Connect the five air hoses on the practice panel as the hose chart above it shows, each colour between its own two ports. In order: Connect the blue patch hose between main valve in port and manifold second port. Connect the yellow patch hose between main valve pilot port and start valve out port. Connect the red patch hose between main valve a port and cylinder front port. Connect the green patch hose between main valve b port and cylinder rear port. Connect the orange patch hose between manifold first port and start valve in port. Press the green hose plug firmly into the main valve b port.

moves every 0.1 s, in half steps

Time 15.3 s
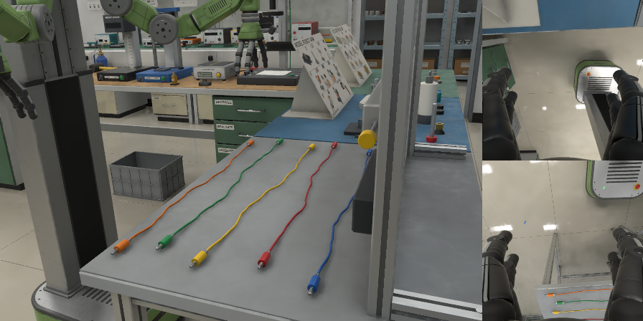C520 R371555475500600500545500590126t518426647i518574647m482574647r482426647e364509550 L507555638500600500455500410126t518574647i518426647m482426647r482574647e435520637

R498500502 L498498502
hold
hold
R498498500
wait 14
L498500500t500499500i500501500m500501500r500499500
R502502500t500506500i500494500m500494500r500506500 L498500498500504500500t500494500i500506500m500506500r500494500
R505504497t500512500i500489500m500489500r500511500 L499500496500508500500t500488500i500512500m500512500r500488500
R509506494i500489500m500489500r500511500 L497502491500512500500t500488500i500512500m500512500r500488500
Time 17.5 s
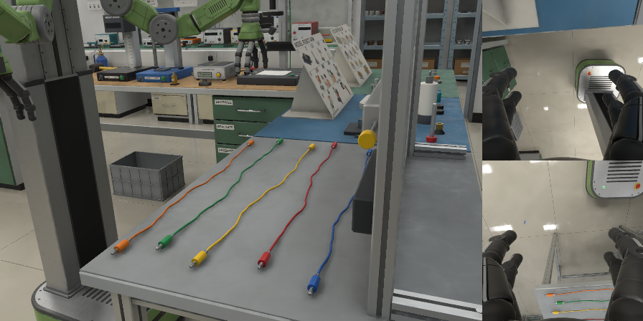C520 R371555475500600500545500589120t518432647i518568647m482568647r482432647e364509550 L507555638500600500453500412120t518568647i518432647m482432647r482568647e436520637

R514508492t500509499i500489499m500489499r500511499 L498504487500514500500t500491500i500511500m500511500r500489500
R520510491t500506500i500489500m500489500r500511500 L497504485500518500500t500494500i500511500m500511500r500489500
R522514490500502500500t500505500i500489500m500489500r500511500 L497504483500522498500t500495500i500511500m500511500r500489500
R527514487t500506500i500488500m500488500r500512500 L497506481500524498500t500495500i500511500m500511500r500489500
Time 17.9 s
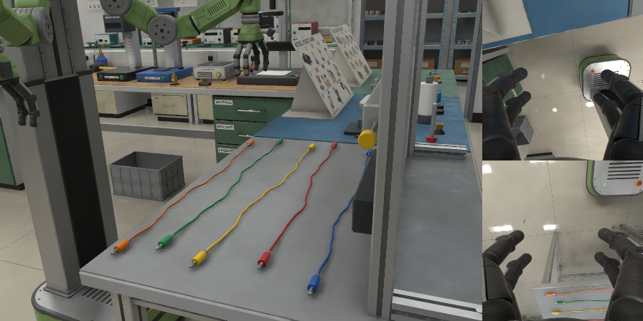C520 R376558473499600500545500589094t518443647i518553647m482553647r482447647e364511547 L507556634500600501441501420093t518556647i518448647m482448647r482552647e435520636

R529518485t500507500i500489498m500489498r500511498 L497506481498526500500t500494500i500511498m500511498r500489498
R535518486t500508500i500489494m500489494r500511494 L497506481498526500500t500493500i500511494m500511494r500489494
R539518487498502498500t500508500i500488488m500488488r500512488 L497506481500526500500t500492500i500512489m500512489r500488489
R542516491t500508499i500487486m500487486r500513486 L497506481500526500500t500491498i500513486m500513486r500487486
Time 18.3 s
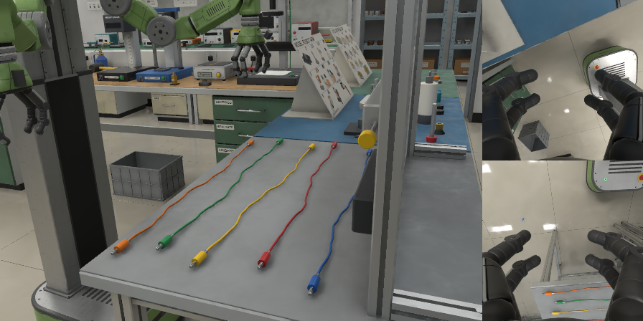C520 R383561470500600500546500589072t518451647i518539641m482539641r482461641e365513543 L507558631500600500428500430072t518549647i518461641m482461641r482539641e435521635

R542514493498502500500t500509494i500489489m500489489r500511489 L497506481500526500500t500491494i500511489m500511489r500489489
R545514500500502500500t500509491i500489494m500489494r500511494 L497508481500526500500t500491491i500510494m500510494r500490494
R544512502500504498500t500510488i500490498m500490498r500510498 L497508481500528500500t500491488i500509498m500509498r500491498
R545510508t500511489i500495500m500495500r500505500 L497506481500526500500t500488489i500506500m500506500r500494500
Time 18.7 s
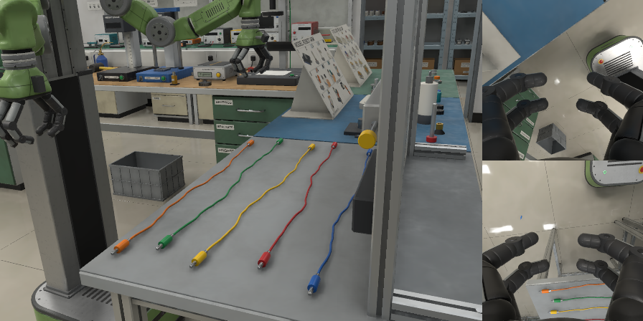C520 R393564469500600500548500588043t518465636i518524630m482524630r482476630e367516541 L507559626500600500415500447044t518535636i518475631m482475631r482525631e434521634

R545506510t500510492i500495500m500495500r500505500 L497506481500526500500t500490493i500505500m500505500r500495500
R544504516500502500500t500508496i500496500m500496500r500504500 L497506481500526500500t500492497i500505500m500505500r500495500
R543502518500504500500t500508499i500496500m500496500r500504500 L495506483498526500500t500493499
R543502520t500506500 L495506483498526500500t500494500
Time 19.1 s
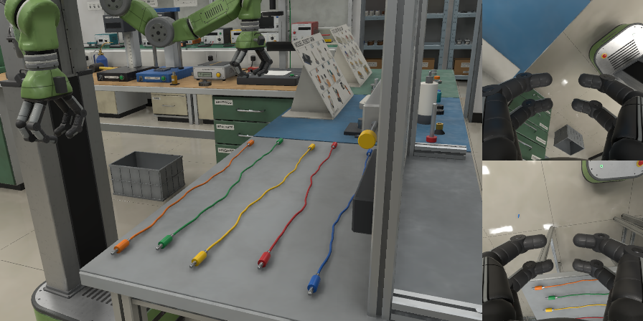C520 R401565472499600500549500587030t518475630i518520630m482520630r482480630e368517540 L507561622500600500408500461030t518526631i518480631m482480631r482520631e434522633

R543502520498502498500t500505500 L497508483500526500500t500495500
R543500518498502498500t500504500 L497508481500526500500t500496500
R543502520500504498500t500500499i500497499m500497499r500503499 L497506483500526500500t500499499i500503499m500503499r500497499
R545502520t500503498i500492497m500492497r500508497 L495506483500528500500t500497498i500507497m500507497r500493497
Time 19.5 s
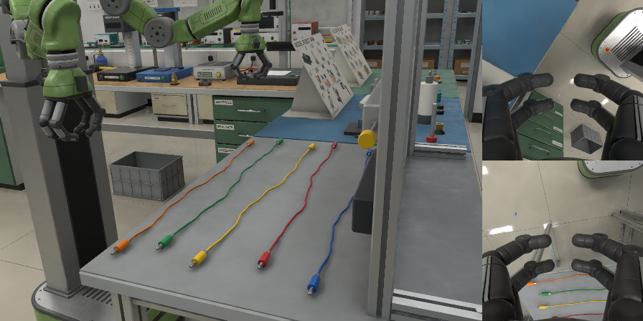C520 R411566476500600500551500586023t518480630i518519630m482519630r482481630e369518539 L506562619500600500402500479023t518520631i518481631m482481631r482519631e434522632

R545502520500502498500t500501499i500498499m500498499r500502499 L495506483500528500500t500499500i500499500m500499500r500501500
R543502520500502498500t500501501i500502501m500502501r500498501 L497506483498526500500i500498501m500498501r500502501
R543502520500504500500 L497506483498526500500
R543500518t500500501 L497506483500526500500
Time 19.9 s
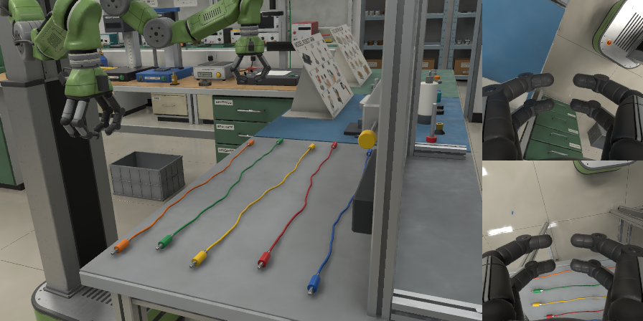C520 R420567480500600500553500585021t518481630i518517630m482517630r482483630e372519538 L506564615500600500400500499021t518519631i518482631m482482631r482518631e433522631

R543502520500502498500 L497506485500526500500
R543502520500502498500 L497506485500526500500
R543500520500504498500 L495506485500526500500
R540500517 L495506483500526498500
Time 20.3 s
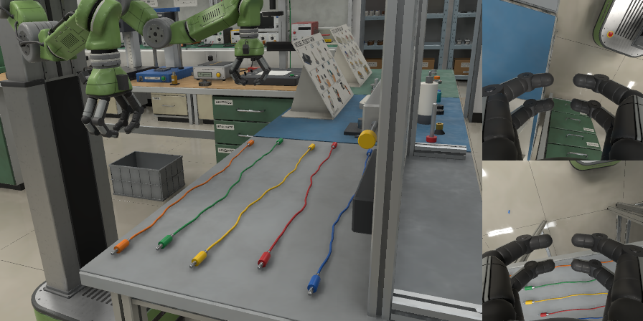C520 R431567484500600500555500584022t518481631i518518631m482518631r482482631e375519537 L505566611500600501402500520022t518519631i518482631m482482631r482518631e433522630

R538500517500502498500 L497506485498526498500
R532502516500502500500 L497508485498526500500
R530500514 L496506487500524500500e503494496
R525500511 L496504489500520500500e503494496
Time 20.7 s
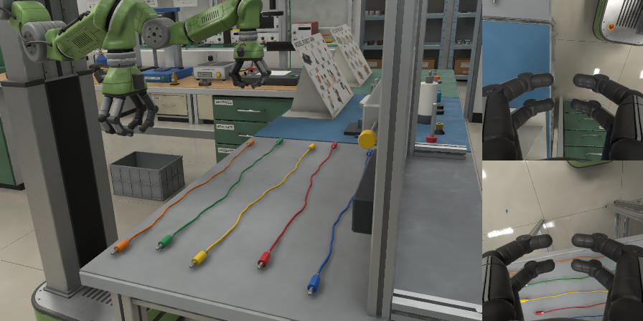C520 R438568487499600500556501583022t518481631i518518631m482518631r482482631e379519535 L505567608500600500407500537022t518519631i518482631m482482631r482518631e433522629

R519500509500502498500 L497502491500516500500e502496498
R513500508 L497504493500512500500e502500498
R509498506 L497502495500510500500
R506498503 L496500497
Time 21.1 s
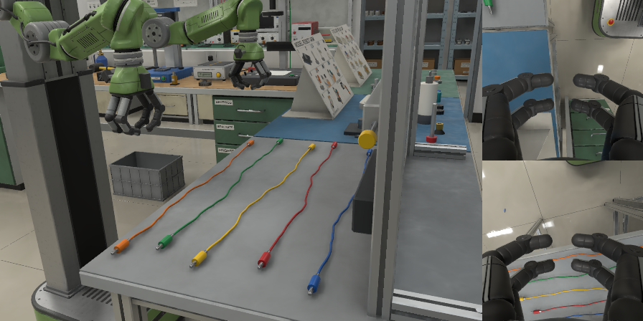C520 R441568488500600500556500583022t518481631i518518631m482518631r482482631e381519535 L505568607500600500410500544022t518519631i518482631m482482631r482518631e433522629

hold
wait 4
R496498501 L498498502
hold
hold
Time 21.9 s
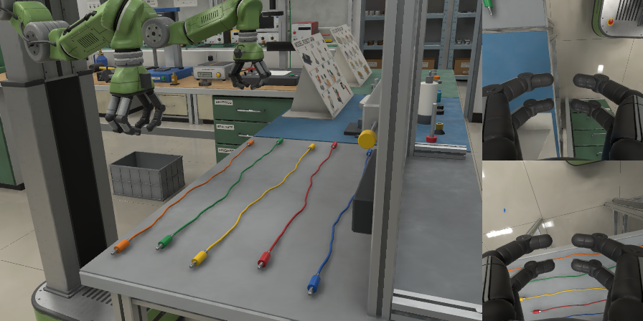C520 R441568488500600500556500583022t518481631i518518631m482518631r482482631e381519535 L504568607500600500410500544022t518519631i518482631m482482631r482518631e432522629

L498498502
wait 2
B504497500
B511492501
B520486503
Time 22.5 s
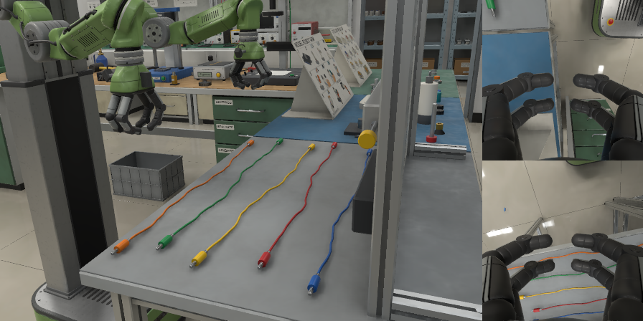C520 R442567486500600499556500583022t518481631i518518631m482518631r482482631e382519533 L505568605500600500410500544022t518519631i518482631m482482631r482518631e433522627

R501504494 B529480504
B537474504
B544469505
B549466506
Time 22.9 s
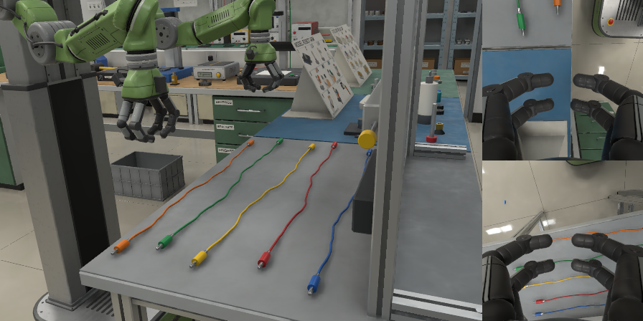C520 R451568472500600500555500583022t518481631i518518631m482518631r482482631e391519518 L513568592500600500410500543022t518519631i518482631m482482631r482518631e441522613

B553464507
B556461507
B558459507
B559459507
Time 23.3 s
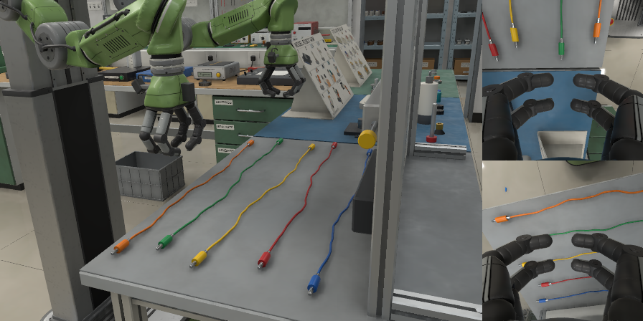C520 R467568450500600500554500584022t518481631i518518631m482518631r482482631e406519495 L527568571500600500409500541022t518519631i518482631m482482631r482518631e454522590

B559459507
B556461507
B552463506
B548467506
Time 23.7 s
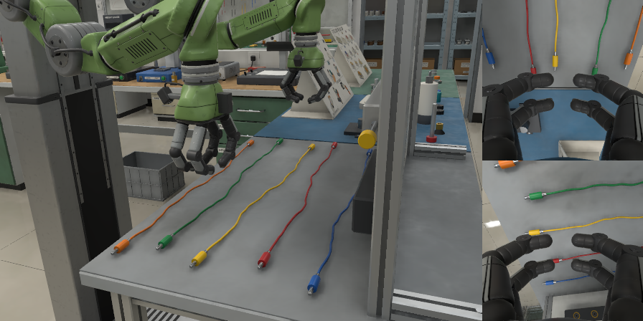C520 R485568424500600500552500585022t518481631i518518631m482518631r482482631e421519471 L543568546500600501408500539022t518519631i518482631m482482631r482518631e468522567

B543470505
B536475504
B528480503
B520486503
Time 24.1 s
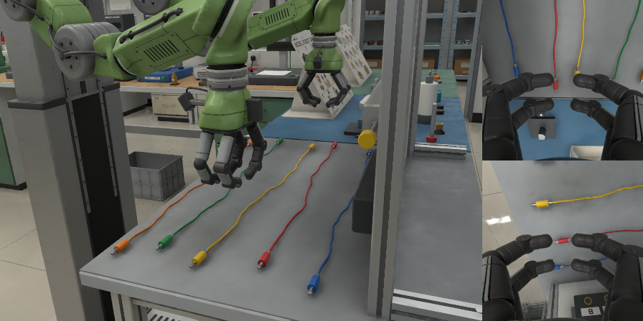C520 R495568410500600500551500586022t518481631i518518631m482518631r482482631e431519455 L552568533500600501408500538022t518519631i518482631m482482631r482518631e477522552

B512492502
hold
hold
hold
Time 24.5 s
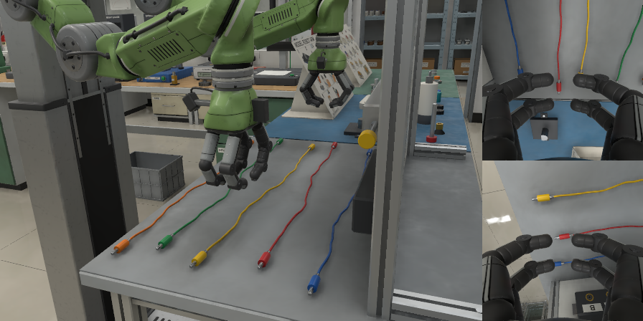C520 R497568409500600500551500586022t518481631i518518631m482518631r482482631e434519452 L553568532500600500408500538022t518519631i518482631m482482631r482518631e479522550

hold
hold
hold
hold
